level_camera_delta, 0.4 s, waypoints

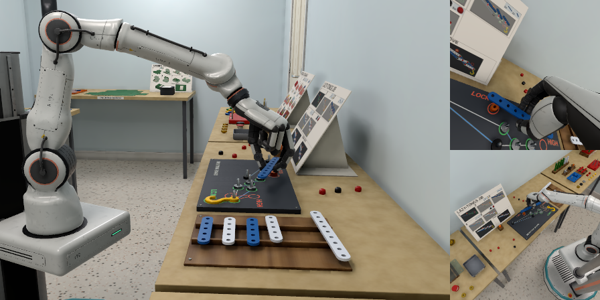R 130 310 1118, 4 100 -2, 95 -5 -31, 19, tips 21 46 176, 34 87 178, 9 87 178, -14 60 80, -31 60 72. Base. Camera 372, 0 24 97, 100 -1 0

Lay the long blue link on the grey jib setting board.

R492501599501509500485t501512497i498495499m500495498r500500500l501499501 B500500500
